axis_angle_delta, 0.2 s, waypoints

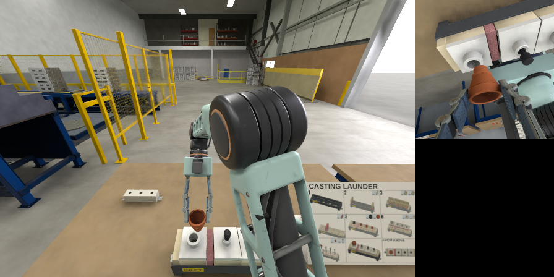R 295 169 229, -67 1 -74, -1 -100 0, 54. Base. Camera 12 135 653, 89 0 -46, 0 -100 0

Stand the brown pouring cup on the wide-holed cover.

position: -1.3 1.3 -1.1; rotation: 0.29 0.89 -0.34 1.5; gripper: 4.6
